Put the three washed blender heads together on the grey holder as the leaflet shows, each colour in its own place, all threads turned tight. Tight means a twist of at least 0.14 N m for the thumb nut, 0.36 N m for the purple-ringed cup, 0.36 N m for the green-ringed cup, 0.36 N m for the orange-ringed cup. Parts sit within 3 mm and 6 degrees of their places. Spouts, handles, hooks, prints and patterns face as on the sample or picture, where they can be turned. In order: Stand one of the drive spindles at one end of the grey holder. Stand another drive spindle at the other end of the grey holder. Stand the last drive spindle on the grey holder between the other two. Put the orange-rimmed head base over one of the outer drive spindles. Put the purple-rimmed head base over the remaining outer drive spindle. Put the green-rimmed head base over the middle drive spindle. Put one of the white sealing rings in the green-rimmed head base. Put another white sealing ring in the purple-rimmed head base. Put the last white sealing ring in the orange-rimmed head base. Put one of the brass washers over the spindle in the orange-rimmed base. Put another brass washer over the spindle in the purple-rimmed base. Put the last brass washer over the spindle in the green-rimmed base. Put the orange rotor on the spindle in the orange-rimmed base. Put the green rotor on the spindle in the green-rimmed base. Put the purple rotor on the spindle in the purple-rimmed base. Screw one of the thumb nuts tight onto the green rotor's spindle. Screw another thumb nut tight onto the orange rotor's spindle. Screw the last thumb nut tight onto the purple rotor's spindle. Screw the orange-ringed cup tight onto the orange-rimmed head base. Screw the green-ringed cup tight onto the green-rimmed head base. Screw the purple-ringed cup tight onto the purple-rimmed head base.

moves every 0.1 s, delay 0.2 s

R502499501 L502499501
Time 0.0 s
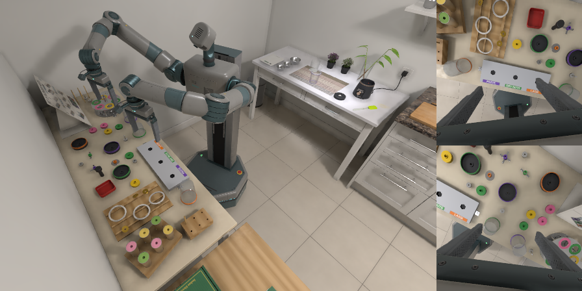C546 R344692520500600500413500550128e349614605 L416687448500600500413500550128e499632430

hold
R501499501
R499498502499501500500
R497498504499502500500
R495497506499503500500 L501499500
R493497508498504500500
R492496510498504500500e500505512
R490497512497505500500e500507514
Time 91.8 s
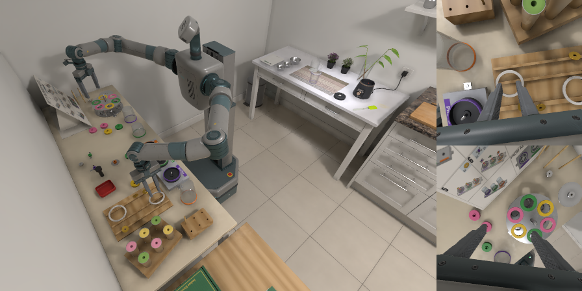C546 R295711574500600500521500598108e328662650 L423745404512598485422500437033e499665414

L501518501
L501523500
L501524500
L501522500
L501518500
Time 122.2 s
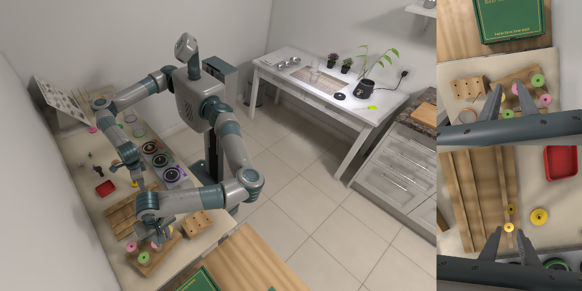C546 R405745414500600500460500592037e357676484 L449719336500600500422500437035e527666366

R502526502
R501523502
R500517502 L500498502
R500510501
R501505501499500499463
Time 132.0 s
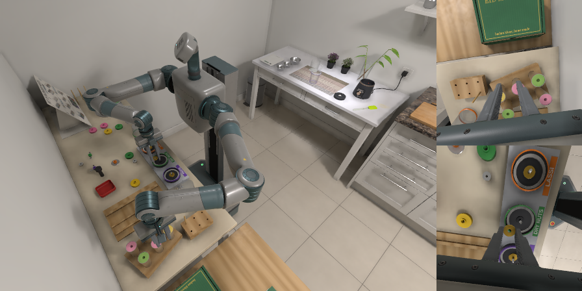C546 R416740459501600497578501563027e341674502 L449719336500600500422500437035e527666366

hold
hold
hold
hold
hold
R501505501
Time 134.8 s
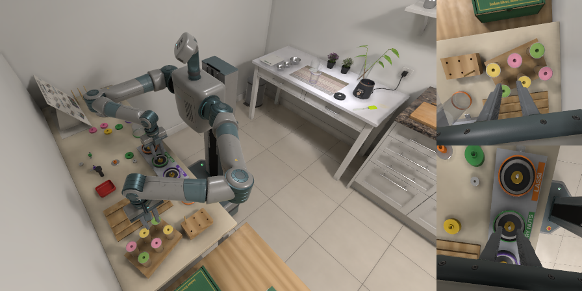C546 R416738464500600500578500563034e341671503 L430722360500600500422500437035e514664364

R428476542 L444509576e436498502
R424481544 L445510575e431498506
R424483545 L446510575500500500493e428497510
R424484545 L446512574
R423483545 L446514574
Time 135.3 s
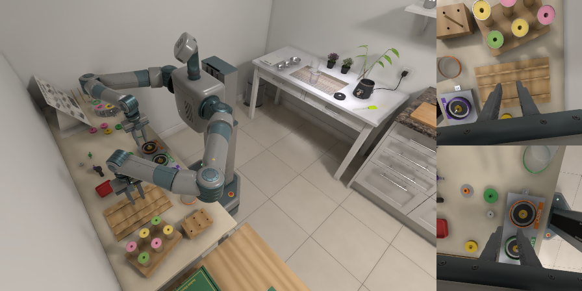C546 R385727481501600499578500563034e326666536 L405727392500600500422500437028e489663365

R422485545 L445516574
R422486545e500500586 L446518574
R422488545 L446519573
R423490545 L447521573e425510540
R423492545 L447521572e427511545
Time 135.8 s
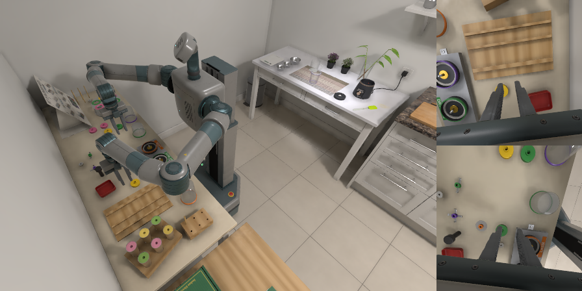C546 R357722496501600499578500563034e322666573 L385733418501600499422500437028e457665375

R423494545 L447521572e431511549
R422495545 L446521572
R422496545 L447521571
R422496544 L451520567
R423497543 L456517560
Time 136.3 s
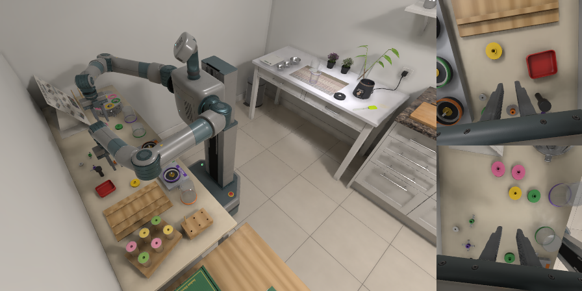C546 R322720516501600499578500563034e327669598 L361743450501600500422501437028e429670395

R429497540 L466513547
R437497536e505499512 L476509533
R452497528 L487505519
R465497519
R480498510 L499500503
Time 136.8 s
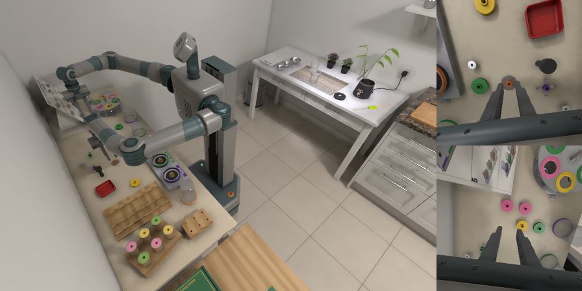C546 R297719530501600499578500563034e330669606 L349748465501600500422501437028e415673412

hold
hold
hold
hold
hold
hold
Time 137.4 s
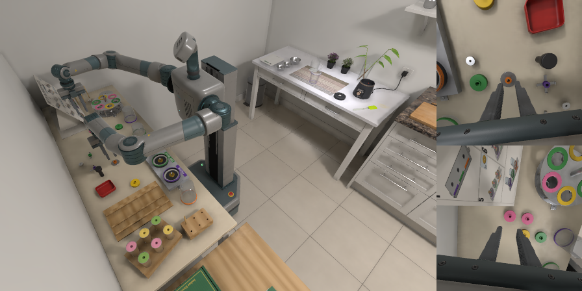C546 R292719532500600500578500563034e331669606 L348748466500600500422500437028e414674413

L502499499
R502498499 L503499498
R502498498 L503499497
hold
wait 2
R502499500 L502499500
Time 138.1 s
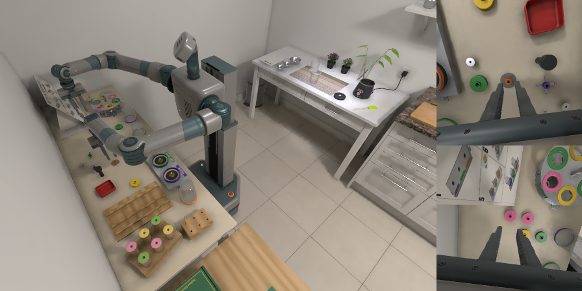C546 R292719532500600500578500563034e330669606 L349748465500600500422500437028e415674412

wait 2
L502506500
L503514500
L503521501
L503525501
L503523501
L503520500500500501500
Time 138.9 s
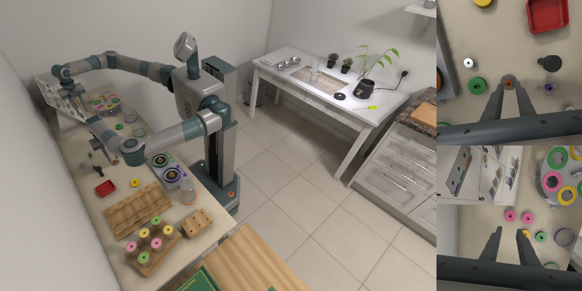C546 R292719532500600500578500563034e330669606 L349755466500600500422500437028e415677412

L502513500
L501506500500500501472
hold
hold
hold
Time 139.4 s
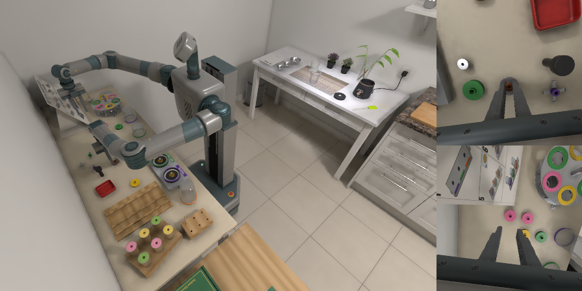C546 R292719532500600500578500563034e330669606 L349759466500600500422500437016e415680412

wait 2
L502493500
L503484500
L511472504
L521464509
L538462517
L553465524
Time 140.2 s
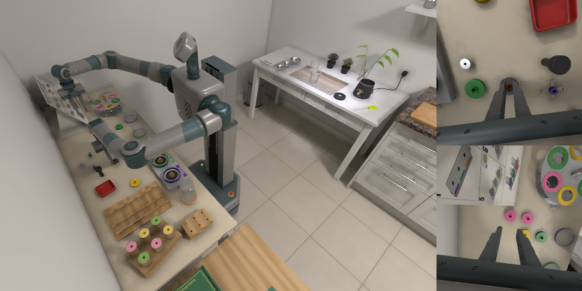C546 R292719532500600500578500563034e330669606 L351754466499600500422499437016e416676411

L564469529
L569473531
L571478532
L571484532
L566493530
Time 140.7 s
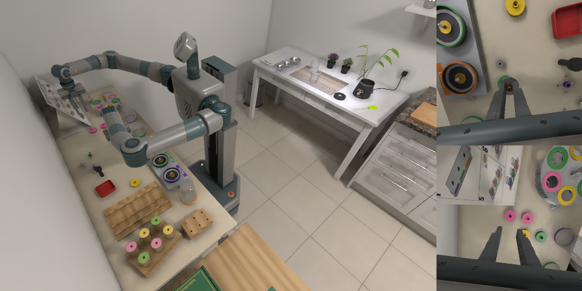C546 R292719532500600500578500563034e330669606 L375740478498600499422498437016e419668406

L558502526501500498500
L544508520e497504503
L530510513
L518508507
hold
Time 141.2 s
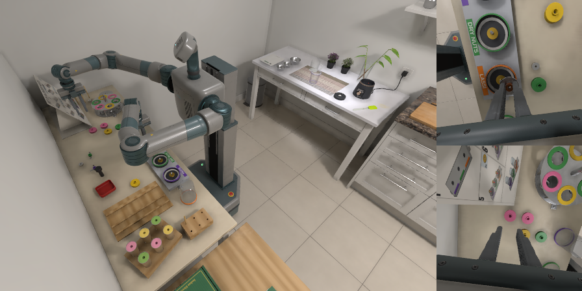C546 R292719532500600500578500563034e330669606 L394740487499600500422499437016e419667406

hold
L502500501
hold
hold
hold
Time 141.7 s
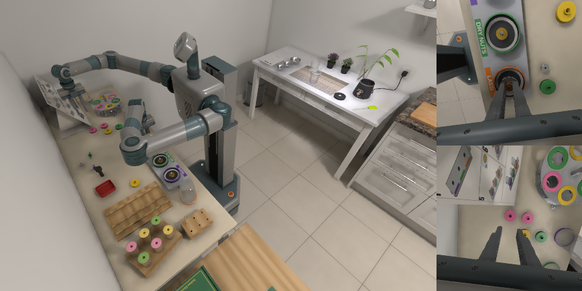C546 R292719532500600500578500563034e330669606 L397742489500600500422500437016e419668407

hold
L501504500
L501508500
L501511500
L501511500500500501500
L501511500
L501512500
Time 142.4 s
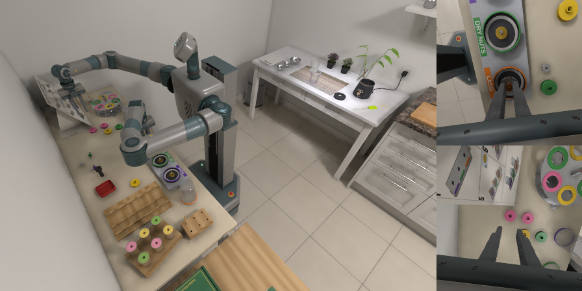C546 R292719532500600500578500563034e330669606 L397745489500600500422500437016e418670407

L501513500
L501513500
L502509500
hold
hold
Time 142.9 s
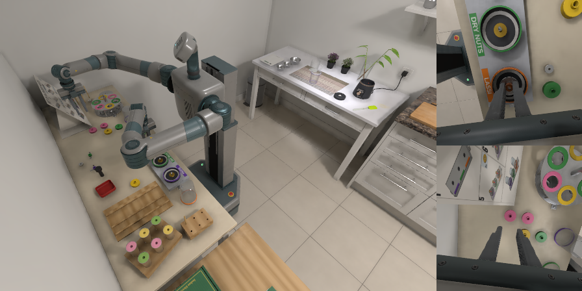C546 R292719532500600500578500563034e330669606 L397749489500600500422500437016e418674407

hold
hold
R504502491 L501500500500500500510
R507506480 L501498500
R512514463 L501491500
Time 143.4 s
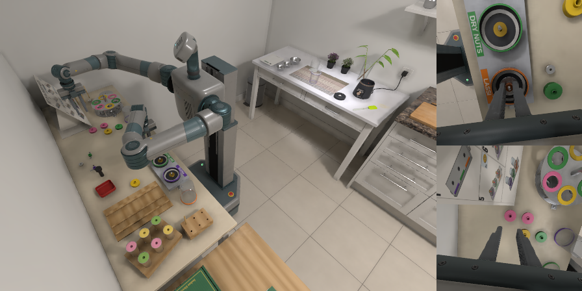C546 R292719531500600500578500563034e330669606 L397750489500600500422500437027e418674407

R516520448 L501480499
R520528435 L502465497
R522533426500500500493 L503453492
R524539423e485515437 L507452473
R523542423e488517434 L512459451
